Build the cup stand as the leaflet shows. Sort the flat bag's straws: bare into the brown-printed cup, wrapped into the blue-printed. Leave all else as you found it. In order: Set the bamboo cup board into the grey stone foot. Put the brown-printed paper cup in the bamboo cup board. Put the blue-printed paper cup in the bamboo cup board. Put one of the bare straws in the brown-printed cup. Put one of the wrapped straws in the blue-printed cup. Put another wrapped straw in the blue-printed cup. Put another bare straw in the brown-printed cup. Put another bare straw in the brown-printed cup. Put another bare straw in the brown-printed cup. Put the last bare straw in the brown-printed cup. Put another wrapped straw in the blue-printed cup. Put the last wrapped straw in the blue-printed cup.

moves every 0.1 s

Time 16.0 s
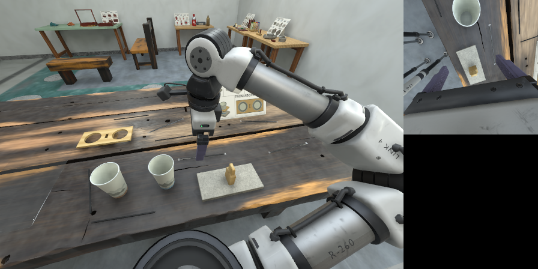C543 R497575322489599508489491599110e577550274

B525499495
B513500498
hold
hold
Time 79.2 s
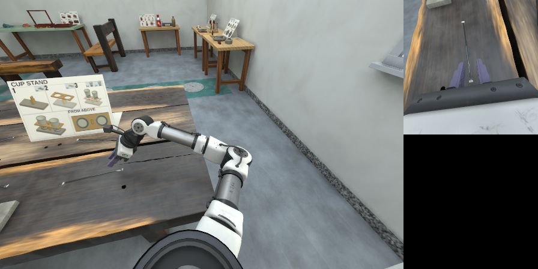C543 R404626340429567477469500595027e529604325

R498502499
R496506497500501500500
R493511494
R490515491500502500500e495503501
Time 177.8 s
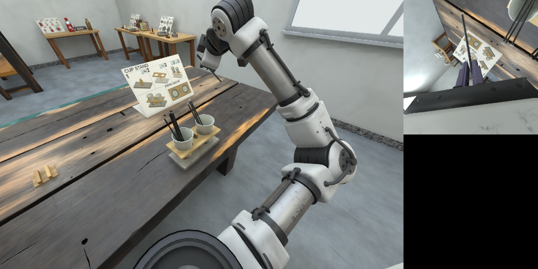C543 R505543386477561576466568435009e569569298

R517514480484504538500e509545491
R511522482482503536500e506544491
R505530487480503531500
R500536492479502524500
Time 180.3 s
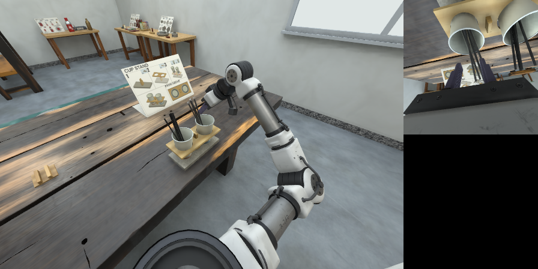C543 R502589384456581539433500426044e567595299

hold
hold
R501497499500500501500
R502493498501500501500
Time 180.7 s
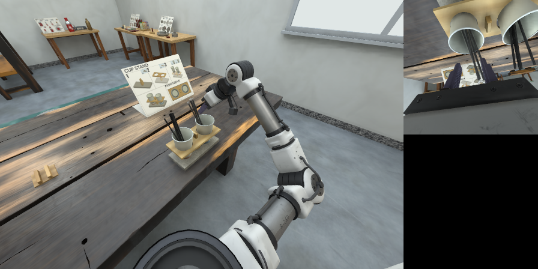C543 R503588383455580539433499426044e568595299

R506487495502500502500
R510479491504500504500
R515473486505500506500
R521470481506500507500e512502481
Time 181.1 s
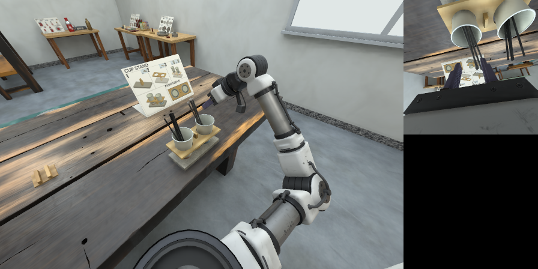C543 R506581380452576543433500426044e570595295

R526471477507500508500e514505475
R530473473508500508500
R530478473507500508500
R527482475506500507500
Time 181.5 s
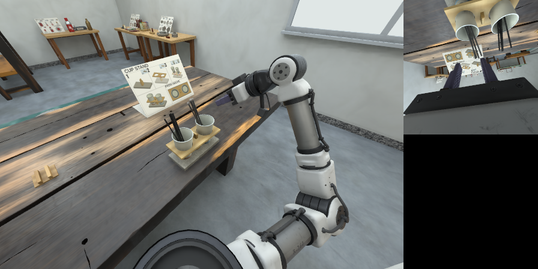C543 R520569368443564552433500426044e575599284

R521487481505500506500
R514491487503500504500
R508495493
hold
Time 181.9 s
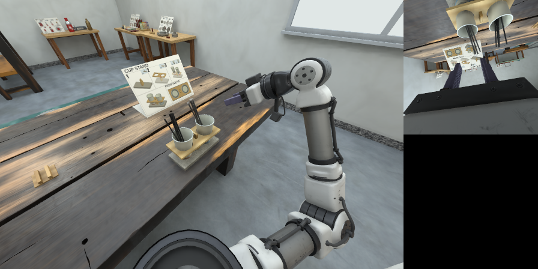C543 R525566363440559554433500426044e577603279

hold
hold
R500500500
hold
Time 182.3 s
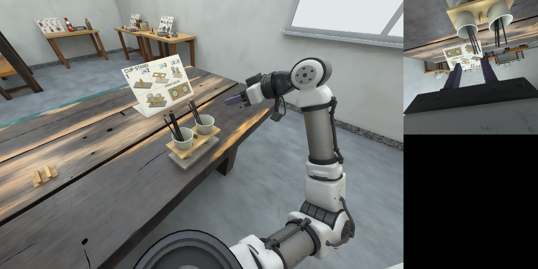C543 R525566363440559554433500426044e577603279

hold
hold
hold
hold
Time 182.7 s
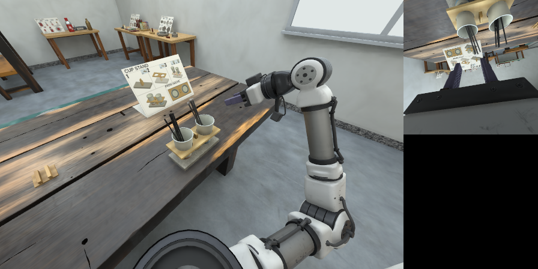C543 R525565363440559554433500426044e577603279

done
